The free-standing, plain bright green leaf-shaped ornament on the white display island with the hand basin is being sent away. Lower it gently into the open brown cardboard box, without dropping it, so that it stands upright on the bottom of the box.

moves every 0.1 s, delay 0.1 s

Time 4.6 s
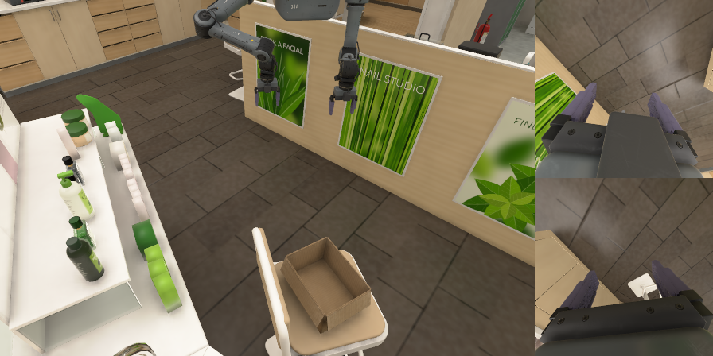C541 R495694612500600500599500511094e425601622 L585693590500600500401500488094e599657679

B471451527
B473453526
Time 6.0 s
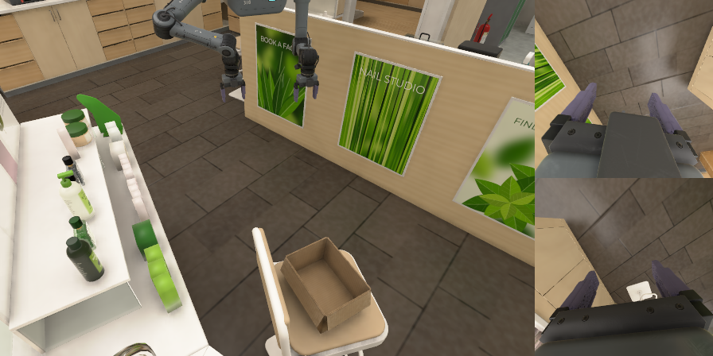C541 R454694625500600500595500532094e385601620 L547693622500600500405500468094e544657711

B494490506
B496493504
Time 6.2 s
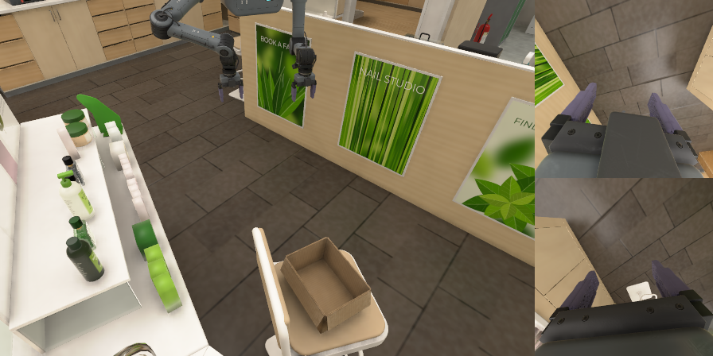C541 R452694625500600500594500533094e383601620 L545693623500600500406500467094e542657712

B498496502
hold
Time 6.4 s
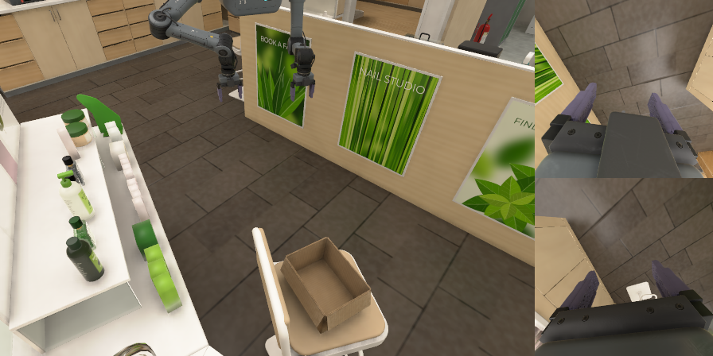C541 R451694625500600500594500534094e382601620 L544693624500600500406500466094e541657712

hold
hold
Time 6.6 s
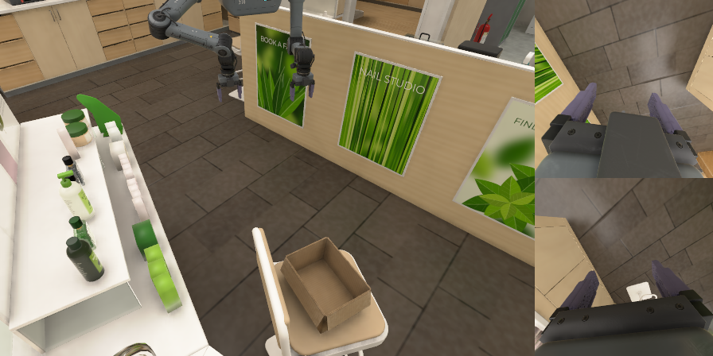C541 R451694625500600500594500534094e382601620 L544693624500600500406500466094e541657712

hold
hold
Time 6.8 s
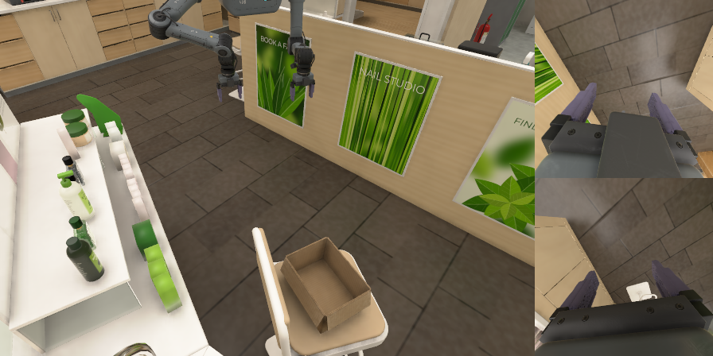C541 R451694625500600500594500534094e382601620 L544693624500600500406500466094e541657712

R487499499500497500500
R472498497500493501500
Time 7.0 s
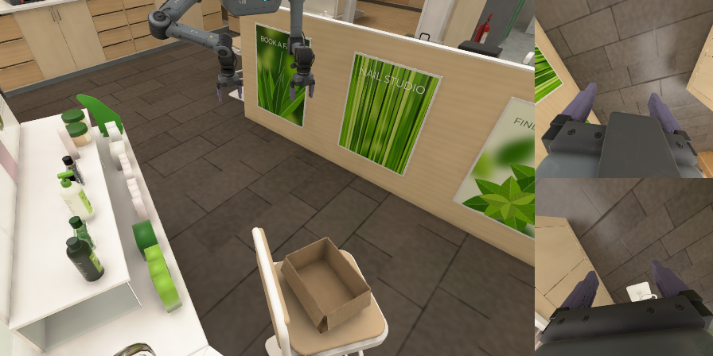C541 R449694625500600500593500536094e380601621 L544693624500600500406500466094e541657712

R459497497501490501500
R453495496501488501500
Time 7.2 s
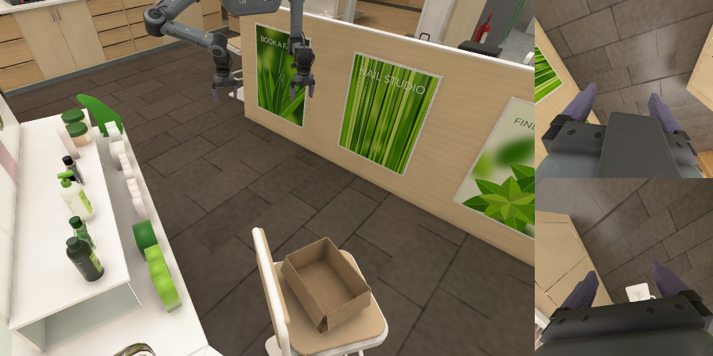C541 R440694624499600501591501543094e373598625 L544693624500600500406500466094e540657712

R449493496501488502500
R448491496501487502500
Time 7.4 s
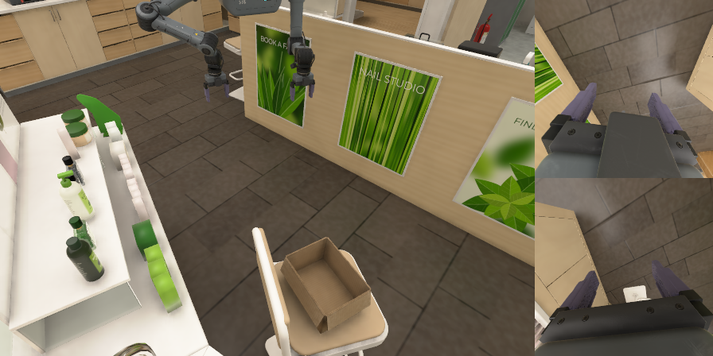C541 R429692623498600501586502551094e364593631 L544693624500600500406500466094e540657712

R449489495501487501500
R449487495501487501500
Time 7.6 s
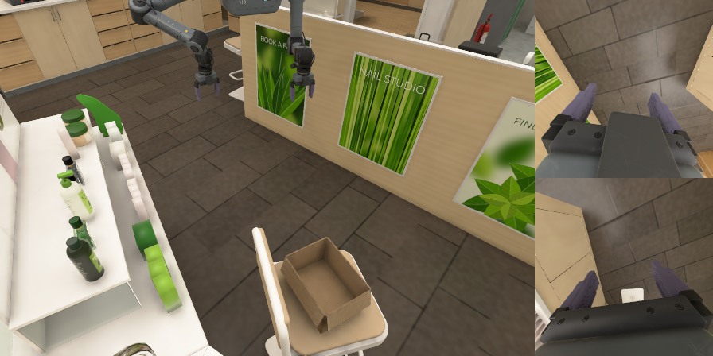C541 R417690622497600501580502559094e356588638 L544693624500600500406500466094e540657712

R449486495500487502500
R449485495500487502500
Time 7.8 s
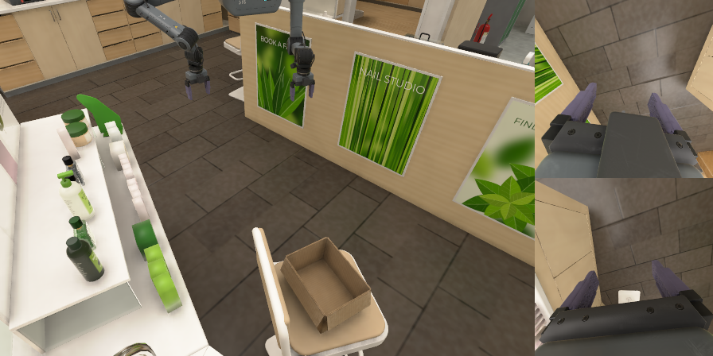C541 R409687622496600502576502565094e353585642 L544693624500600500406500466094e540657712

R449485496501487502500
R449484496501487502500
